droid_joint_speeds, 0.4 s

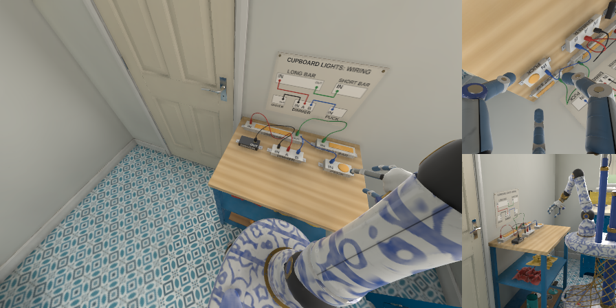R joints 3 14 -48 121 59 59 -115, 449 -184 151, 54 30 -79, 69 38 62, 85, tips 0 -51 146, 43 25 147, -44 25 147. Torso joints 496. Base. Camera 9 179 661, 55 22 -80, 37 -93 0

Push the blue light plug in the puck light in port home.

done
